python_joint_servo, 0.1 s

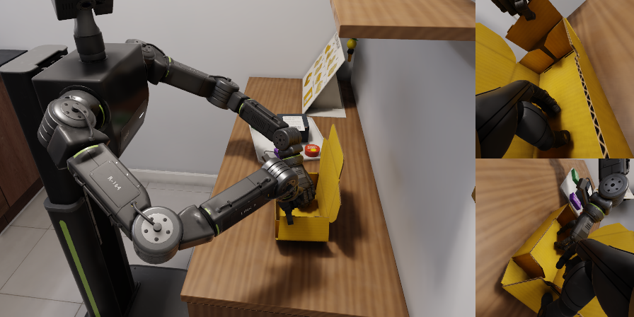R joints 55 35 -60 89 73 -65 -53, 558 -104 106, 29 -13 -95, 1 99 -13, 26, tips 12 10 92, 14 62 92, 5 37 58, -8 34 51, -18 33 47. L joints 56 28 -75 71 78 -43 -32, 581 69 15, 8 2 -100, -43 90 -2, 29, tips 13 -18 104, 17 -60 106, 4 -61 105, -11 -61 102, -23 -62 91. Torso joints 753. Base. Camera 526 -858 801, -12 82 -56, 99 13 -2
right.servo_j([0.955, 0.605, -1.049, 1.549, 1.272, -1.141, -0.926])
right.gripper.move(0.026)
right.move_thumb(0.012, 0.010, 0.092)
right.move_index(0.014, 0.062, 0.092)
right.move_middle(0.005, 0.037, 0.058)
right.move_ring(-0.008, 0.034, 0.051)
right.move_little(-0.018, 0.033, 0.047)
left.servo_j([0.978, 0.482, -1.306, 1.234, 1.355, -0.749, -0.560])
left.gripper.move(0.029)
left.move_thumb(0.013, -0.018, 0.104)
left.move_index(0.017, -0.060, 0.106)
left.move_middle(0.004, -0.061, 0.105)
left.move_ring(-0.011, -0.061, 0.102)
left.move_little(-0.023, -0.062, 0.091)
torso.move(0.753)
base.move(0.000, 0.000, 0.000)

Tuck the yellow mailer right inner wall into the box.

right.servo_j([0.958, 0.600, -1.048, 1.534, 1.278, -1.143, -0.935])
right.gripper.move(0.032)
right.move_thumb(0.012, 0.006, 0.094)
right.move_index(0.013, 0.066, 0.091)
right.move_middle(0.005, 0.037, 0.062)
right.move_ring(-0.009, 0.034, 0.052)
right.move_little(-0.018, 0.034, 0.049)
left.servo_j([0.959, 0.460, -1.310, 1.191, 1.365, -0.731, -0.593])
left.gripper.move(0.014)
left.move_thumb(0.017, -0.028, 0.103)
left.move_index(0.018, -0.070, 0.107)
torso.move(0.752)
